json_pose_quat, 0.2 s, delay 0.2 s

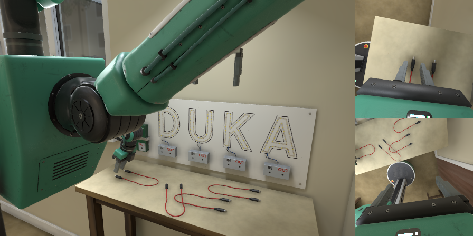R 371 -338 490, 0 0 -100, 0 -100 0, 110. L 466 174 54, -5 42 -91, 99 11 -1, 32. Camera -210 -586 532, 82 52 -23, 54 -84 0
{"right": {"position": [0.371, -0.338, 0.490], "rotation": [0.001, -1.000, 0.000, 0.001], "gripper": 0.110}, "left": {"position": [0.466, 0.174, 0.054], "rotation": [0.164, -0.652, -0.726, -0.142], "gripper": 0.032}}

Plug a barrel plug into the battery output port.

{"right": {"position": [0.370, -0.338, 0.490]}, "left": {"position": [0.465, 0.176, 0.044]}}
